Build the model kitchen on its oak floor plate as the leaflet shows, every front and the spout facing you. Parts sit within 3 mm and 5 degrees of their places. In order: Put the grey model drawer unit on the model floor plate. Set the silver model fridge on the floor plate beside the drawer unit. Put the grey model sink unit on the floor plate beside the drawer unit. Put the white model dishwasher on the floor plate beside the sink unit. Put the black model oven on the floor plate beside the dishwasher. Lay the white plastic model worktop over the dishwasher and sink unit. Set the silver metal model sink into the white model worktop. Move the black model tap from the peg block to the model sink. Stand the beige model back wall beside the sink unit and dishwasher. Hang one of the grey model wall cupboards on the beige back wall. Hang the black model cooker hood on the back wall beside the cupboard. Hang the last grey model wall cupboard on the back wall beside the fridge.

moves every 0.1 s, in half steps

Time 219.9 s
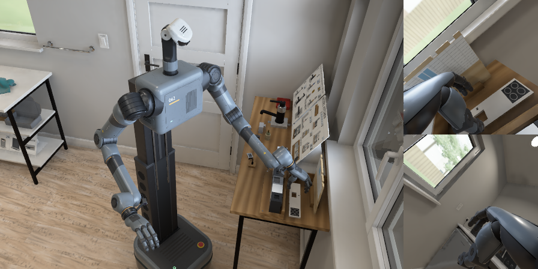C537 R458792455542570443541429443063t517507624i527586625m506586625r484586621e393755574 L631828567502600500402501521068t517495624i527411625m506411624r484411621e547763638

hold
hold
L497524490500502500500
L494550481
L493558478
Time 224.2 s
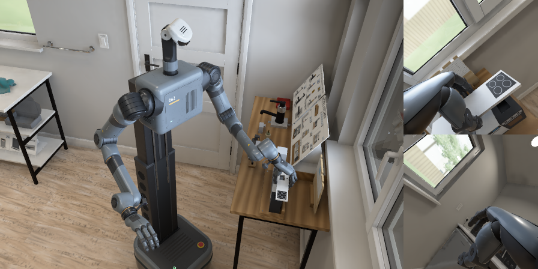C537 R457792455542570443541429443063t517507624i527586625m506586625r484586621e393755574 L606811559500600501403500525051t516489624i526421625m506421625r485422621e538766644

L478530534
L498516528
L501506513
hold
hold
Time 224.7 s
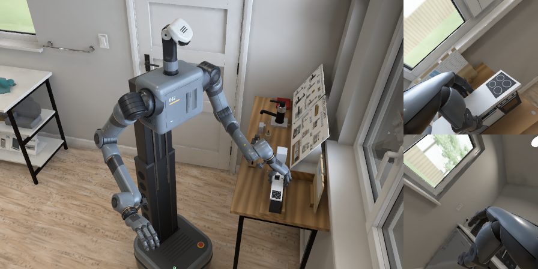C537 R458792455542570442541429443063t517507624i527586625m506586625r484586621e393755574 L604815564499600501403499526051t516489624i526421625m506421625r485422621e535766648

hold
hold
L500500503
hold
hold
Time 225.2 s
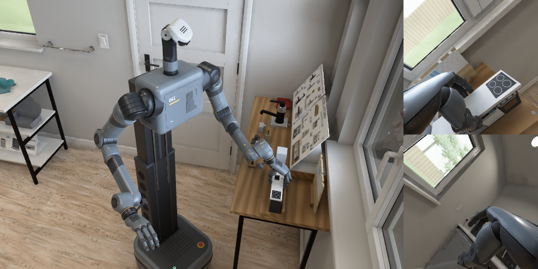C537 R458792455542570443541429443063t517507624i527586625m506586625r484586621e393755574 L604816564499600501403499526051t516489624i526421625m506421625r485422621e535766648

L500500500
L500504503499498502500
L503506507
L501506508
L501506508498500499500
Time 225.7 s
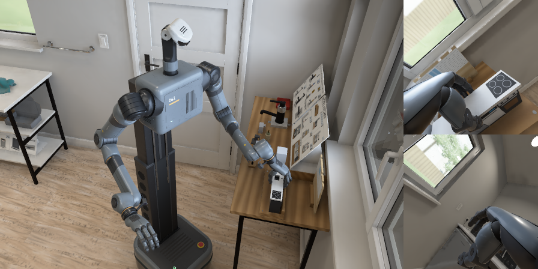C537 R458792455542570443541429443063t517507624i527586625m506586625r484586621e393755574 L604817565499600500403499525051t516489624i526421625m506421625r485422621e534766649

L503506507498498499500
L501506506
L499508502
L500510500
L501508498
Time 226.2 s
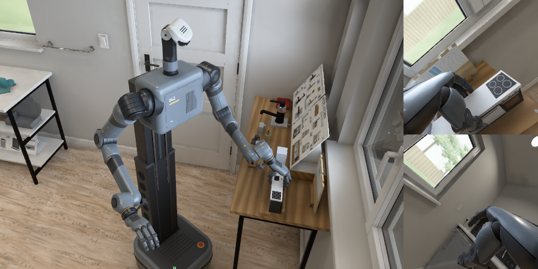C537 R458792455542570443541429443063t517507624i527586625m506586625r484586621e393755574 L604819566499600500403499524051t516489624i526421625m506421625r485422621e534766649

L500508500
L500508500
hold
hold
hold
L501500498500500500500t502480497r500503500
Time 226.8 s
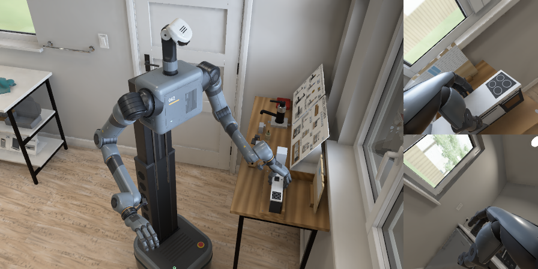C537 R457792455542570443541429443063t517507624i527586625m506586625r484586621e393755574 L604820566500600500403500524051t516489624i526421625m506421624r485422621e534766649

hold
hold
hold
L500500500
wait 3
Lt503481498m500505499
Lt501491500i500505500m500503500r500501500
Lt499500500i500499500m500500501r500499500
Lt500501500m500499500
Lt500501500i500498500m500498500r500498500
Lt500501500i500498500m500497499r500497500
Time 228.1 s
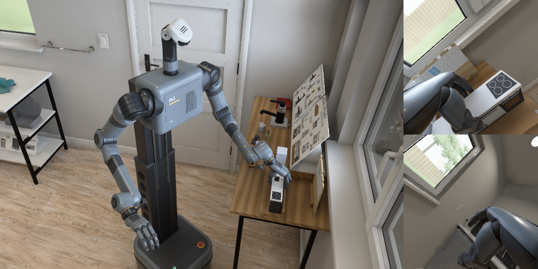C537 R458792455542570443541429443063t517507624i527586625m506586625r484586621e393755574 L604820566500600499403500524055t516491624i527420625m506420625r484420621e534766649

Lt500503500i500497500m500496500r500496500
Lt500506500i501493500m500493500r499492500
Lt501504500m500494500
Lt501501500
hold
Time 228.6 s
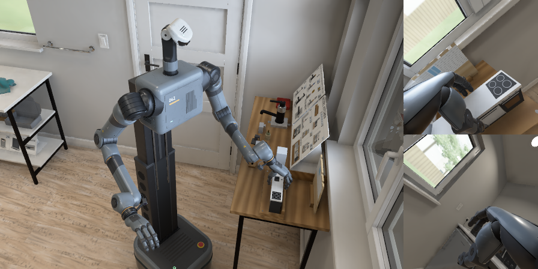C537 R458792455542570443541429443063t517507624i527586625m506586625r484586621e393755574 L604820566500600500403500524067t517496624i527412625m506412625r484412621e534766649

L497486500
L495466504500500503500
L482452512
L467450518500498500500
L470462515
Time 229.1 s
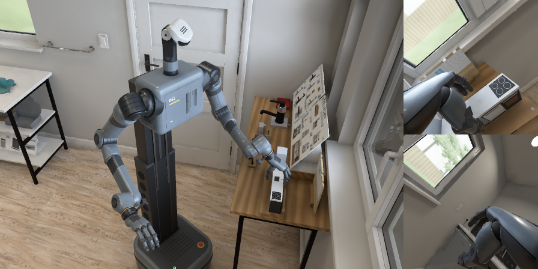C537 R458792455542570443541429443063t517507624i527586625m506586625r484586621e393755574 L601811568499600499403499523067t517495624i527412625m506412625r484411621e532766652

L485482507
hold
hold
hold
hold
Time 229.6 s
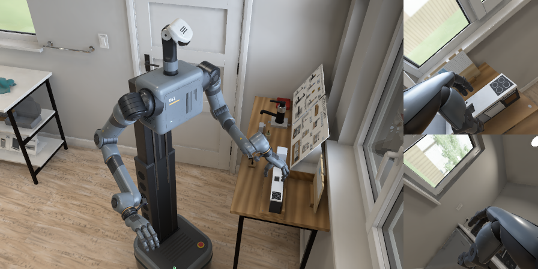C537 R458792455542570443541429443063t517507624i527586625m506586625r484586621e393755574 L599809569499600500403499523067t517495624i527412625m506412625r484411621e531766653

Li500498500
Lt500505500i501494500m500496500r501508499
Lt500511500i501491501m500490501r503532487
L500500500t500515499i501486499m500485500r503546464
Lt500513498i501491499m500486500r502537451
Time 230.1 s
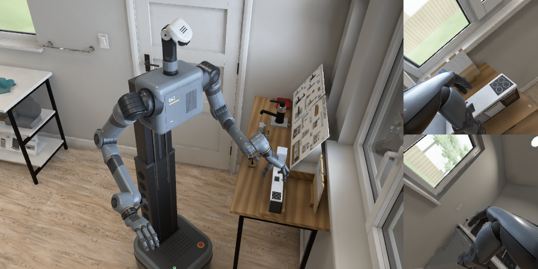C537 R458792455542570443541429443063t517507624i527586625m506586625r484586621e393755574 L599809569499600500403499523088t517506624i528401625m506402625r486444607e531766653

Li501492498m500491499r501516461
hold
Lr500500493
Lt501500500i500501500m500501500
L484502508500498500500t500494502i499506502m500506500r500500499
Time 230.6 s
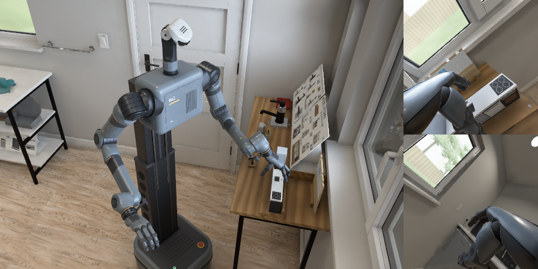C537 R458792455542570443541429443063t517507624i527586625m506586625r484586621e393755574 L599809569499600500403499523096t517513622i529394623m506393624r487460567e531766653

L462502522500496500500t500488502i499511501m500512500
L442502540500494500500t500486501i499515501m500512500
L429504558501490498500t500488500m500512500e441488556
L433506573501488498500t500490499i499510499m500512500
L446506587500488500500t500489500i499511500m500512500
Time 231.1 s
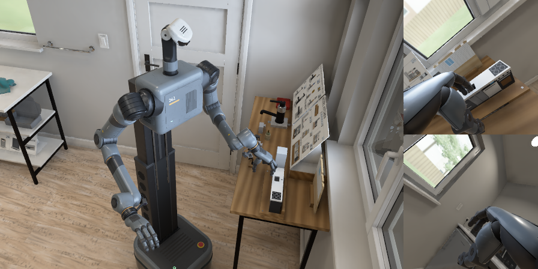C537 R457792455542570443541429443063t517507624i527586625m506586625r484586621e393755574 L584809581500600500401500516068t517496624i527411625m506411624r487460567e517763665

L458504593500488500500t500497500i500501500m500504500
L466504596500488500500t500492500i500502500m500502500r500500499
L469506598500488500500t500498500i500503500m500503500r500499500e439446565
L471506600501486498500t500496500m500505500r500499500e443440560
L471504600503486500500t500497500i500505500m500505500r500500501
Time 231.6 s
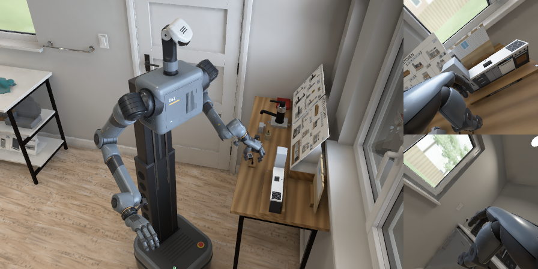C537 R458792455542570443541429443063t517507624i527586625m506586625r484586621e393755574 L575810607501600500400501505052t517488624i527419625m506419625r487459567e500750683

L471504600502486501500t500494500i500502500m500502500r500500499
L475508600501486498500t500487499i500506500m500505499r500500497
L480512601501486498500t500499500i500502500m500502500r500501500
L489518598501488498500t500503500i500500499m500499500r500500501
L502528597501488498500i500498500m500498501r500500502e474458516
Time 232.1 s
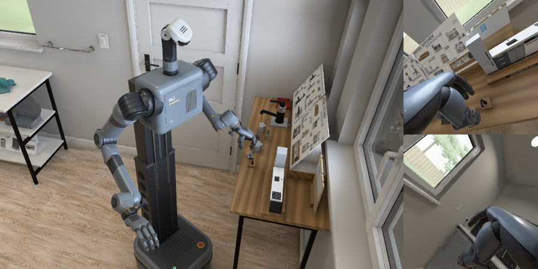C537 R457792455542570443541429443063t517507624i527586625m506586625r484586621e393755574 L569813634502600501400502492042t517482623i526423625m506423624r487460566e484734691

L518538592500488500500
L534546580500490500500
L539544562501492498500
L535536544501494498500
L523524526
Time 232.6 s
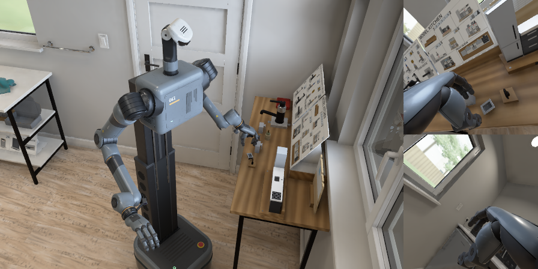C537 R458792455542570443541429443063t517507624i527586625m506586625r484586621e393755574 L577823654502600501401502484046t517484623i526422625m506422625r487460567e485733692

L510510510
L502502504
L502500501
hold
hold
